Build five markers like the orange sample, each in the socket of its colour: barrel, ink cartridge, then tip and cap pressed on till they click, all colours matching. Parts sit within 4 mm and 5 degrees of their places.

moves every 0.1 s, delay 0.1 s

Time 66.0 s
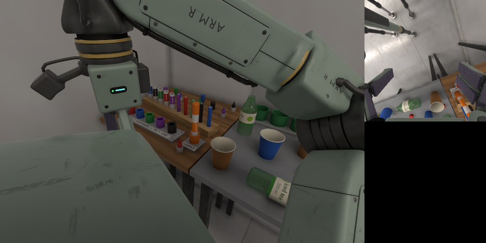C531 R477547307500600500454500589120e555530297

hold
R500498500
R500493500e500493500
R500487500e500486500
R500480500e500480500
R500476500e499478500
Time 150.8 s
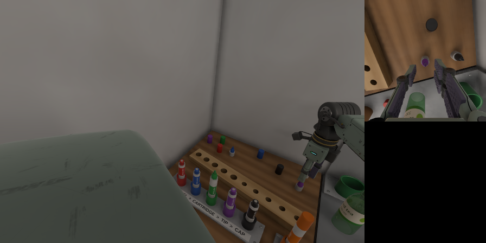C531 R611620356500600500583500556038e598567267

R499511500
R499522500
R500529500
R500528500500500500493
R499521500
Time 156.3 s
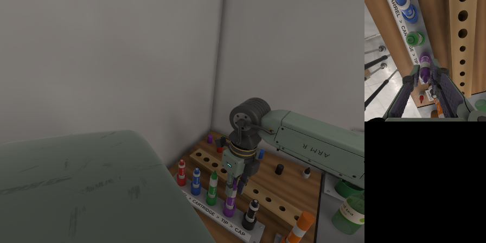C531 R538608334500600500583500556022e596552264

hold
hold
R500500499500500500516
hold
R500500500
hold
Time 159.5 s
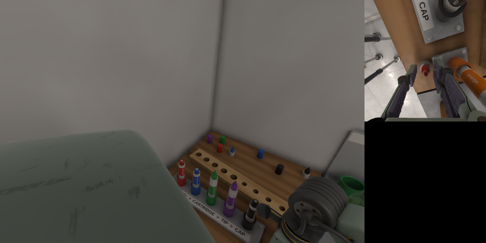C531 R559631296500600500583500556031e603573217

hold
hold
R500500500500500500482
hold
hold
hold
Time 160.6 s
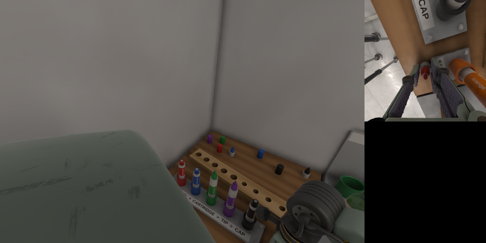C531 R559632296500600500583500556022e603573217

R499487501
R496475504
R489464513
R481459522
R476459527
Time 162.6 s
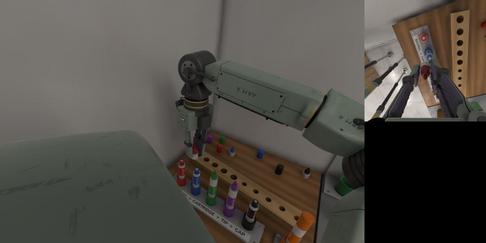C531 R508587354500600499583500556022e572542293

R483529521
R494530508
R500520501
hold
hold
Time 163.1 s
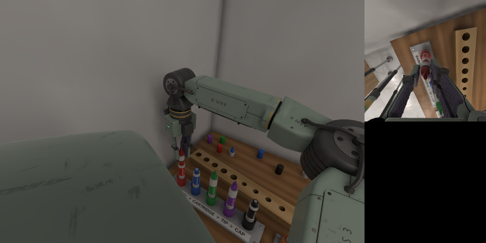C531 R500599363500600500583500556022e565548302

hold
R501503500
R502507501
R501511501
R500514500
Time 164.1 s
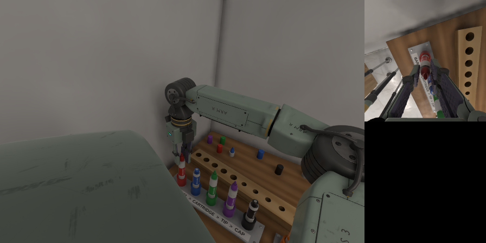C531 R500606364500600501583500556022e567551303

R501513500
R501507500
R500502501
R500501501
R500500500
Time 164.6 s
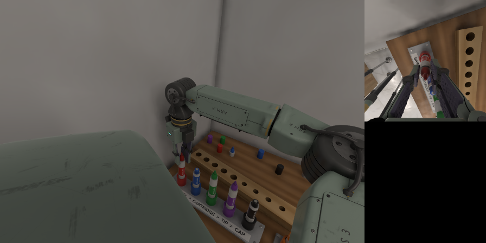C531 R500605364500600500583500556022e567551303

hold
hold
hold
R500500500500500500516
hold
hold
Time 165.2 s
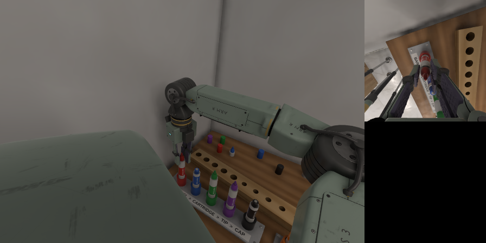C531 R500606363500600500583500556026e567551303

hold
hold
hold
R500491500
R500474500
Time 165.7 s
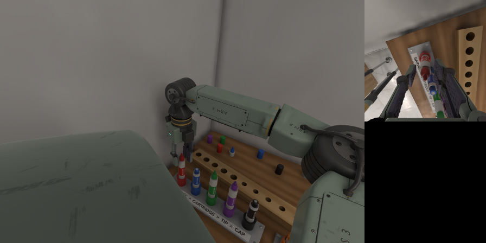C531 R500606363500600500583500556038e567551303

R500461500
R500458500
R500467500
R500484500
R500497500
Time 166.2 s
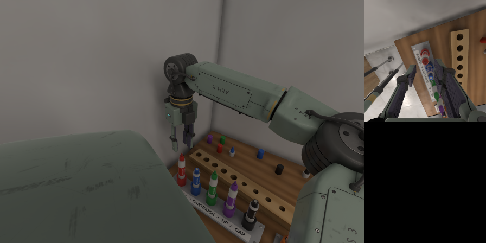C531 R500587363500600500583500556038e563543301

hold
hold
hold
B501500500
B509502500
B523507500
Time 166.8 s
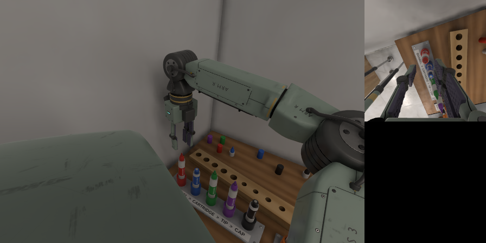C531 R500587363500600500583500556038e564543301

B538512500
B547514500
B550515499
B543513499
B531509500
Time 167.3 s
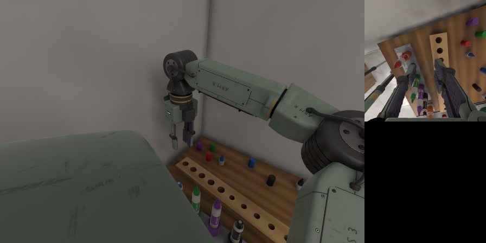C531 R500588363500600500583500556038e563543301

B515504500
hold
hold
hold
hold
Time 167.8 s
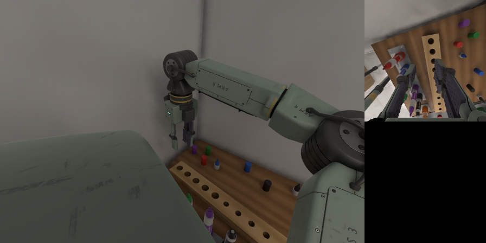C531 R500587363500600500583500556038e563543301

hold
hold
hold
hold
R507506504
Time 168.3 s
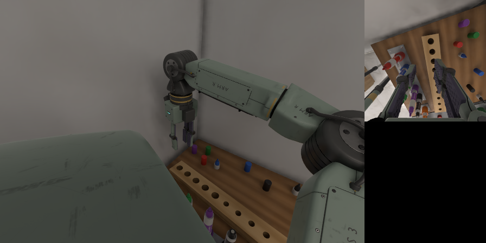C531 R500587363500600500583500556038e563543301

R516514509
R526522515
R531527518
R535530519
R536531520
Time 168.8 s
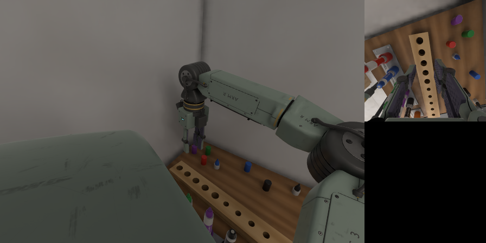C531 R512597370500600500583500556038e567548301

R535530520
R535530520
R535529519
R534529519
R528524516
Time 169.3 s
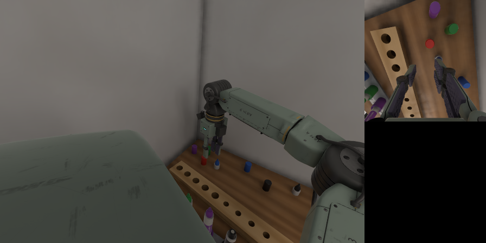C531 R531614380500600499583500556038e573558301

R519516511
R510508506
hold
hold
hold
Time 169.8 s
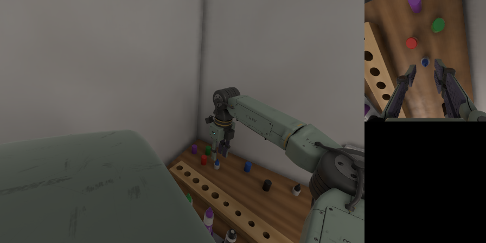C531 R538620384500600500583500556038e574562301

R500500500
R500502500
R500511500
R499522500
R500529500
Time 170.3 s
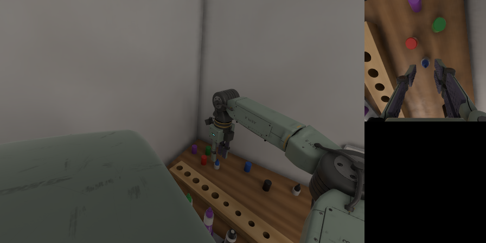C531 R538624384500600500583500556038e574565302

R500528500500500500493
R500521500
R500513500
R500506500
hold
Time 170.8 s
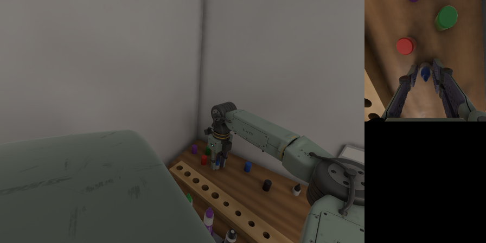C531 R538634384500600500583500556031e575569302

hold
R500500500500500500482
hold
hold
hold
hold
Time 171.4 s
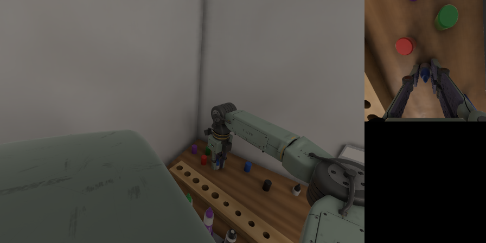C531 R538634384500600500583500556023e575569302

hold
hold
hold
R499498500
R497489497
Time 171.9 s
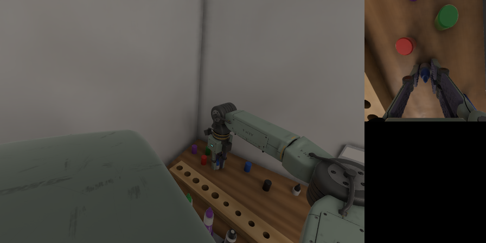C531 R538634384500600500583500556022e575569302

R493479492
R485473482
R476472473
R470471468
R471472467
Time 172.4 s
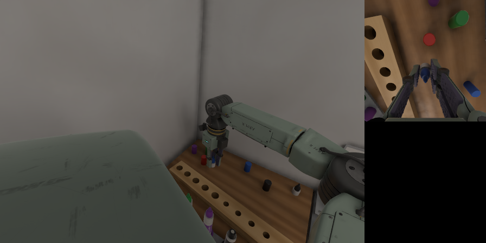C531 R528621374500600501583499556022e577561298

R471473467
R470473466
R469472466
R469472466
R470472466
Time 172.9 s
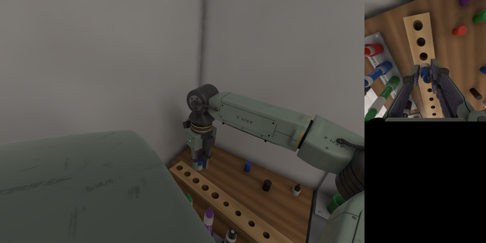C531 R514607358500600501583499556022e577552294

R469472466e495487498
R469473467e495498504
R469476467e493498506
R470489467e492495505
R473504470e493497505
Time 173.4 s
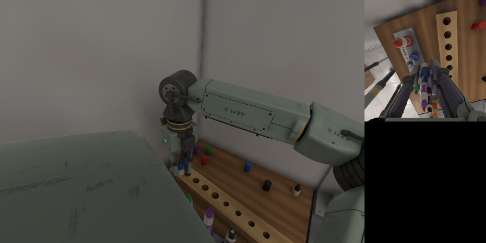C531 R496594338500600500583499556022e574546294

R482518481
R493523493
R499516499
R501506500
hold
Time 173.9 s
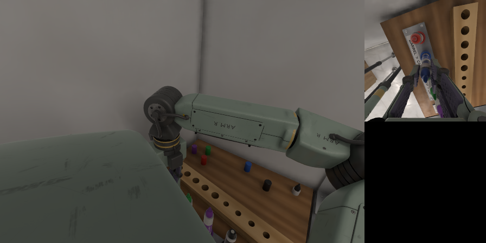C531 R491601333500600500583500556022e573548296

hold
R500503501
R501506501
R501511500
R500514500
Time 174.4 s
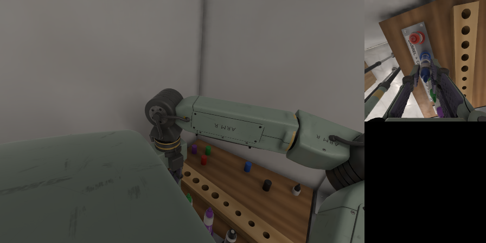C531 R492603334500600500583500556022e573548296

R500515500
R500514500
R500512500
R500514501
R500515500500500500500
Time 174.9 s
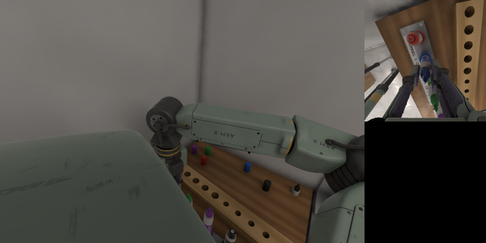C531 R492607334500600500583500556022e574550297

R501514500
R501508500
R501503500
R500502500
hold
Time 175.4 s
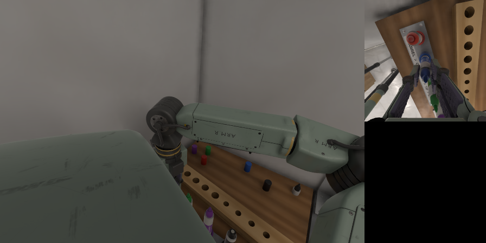C531 R492607334500600501583500556022e574550296

hold
R500501500499500500516
hold
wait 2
R500501500500500500500
hold
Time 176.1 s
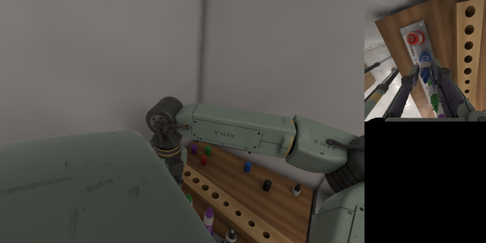C531 R492608333500600500583500556029e574550296

hold
hold
R500493500
R500480500
R503465501
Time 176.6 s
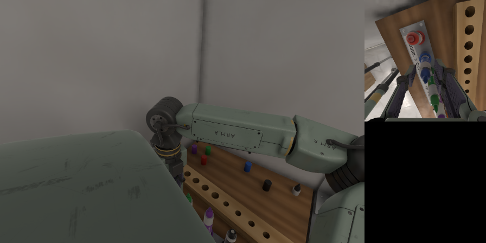C531 R492607333500600500583500556038e574550296

R507453501
R519460503
R537479506
R551499509e528514478
R555511510
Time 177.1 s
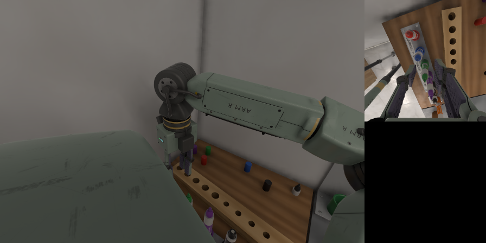C531 R500589335500600500583500556038e577544289

R555516509
R553517509
R555518509
R555518509
R554517509
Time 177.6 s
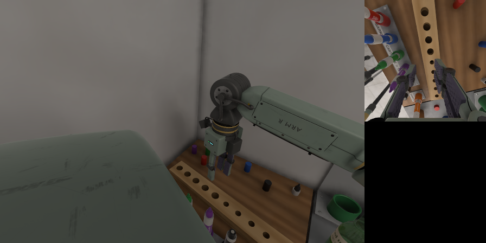C531 R530596340499600500583501556038e591555276

R553516510e511501476
R554517510e509499477
R554516509
R553517509
R553517510
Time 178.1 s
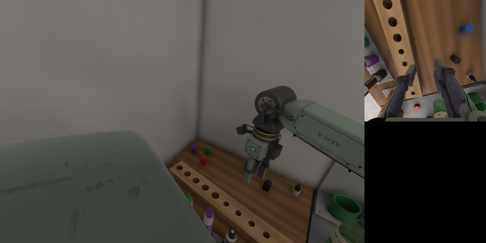C531 R561606345499600500583501556038e598560263

R555517510
R553516509
R553516509
R553517509
R549515509
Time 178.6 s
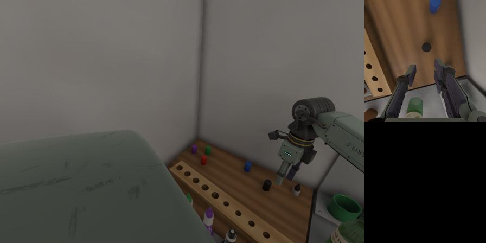C531 R587614349499600500583501556038e600565261

R539512508
R524507505
R511503502
hold
R499500501
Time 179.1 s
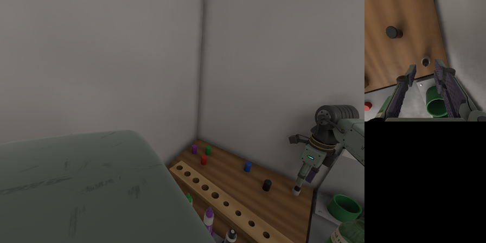C531 R605620352499600500583500556038e600569262

hold
hold
hold
R499499500
hold
hold
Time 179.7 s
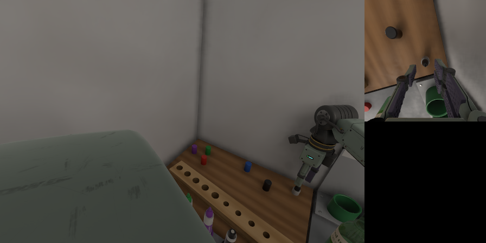C531 R605620352500600500583500556038e600568262

hold
R499511500
R499523500
R500530500
R501528500500500500493
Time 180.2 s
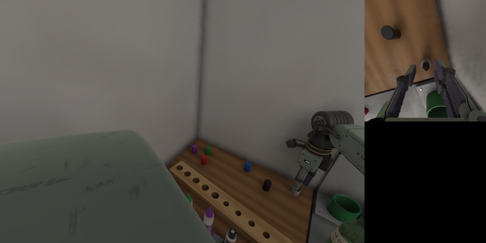C531 R605627352500600500583500556038e601572262

R500521500
R500514500
R500506500
hold
hold
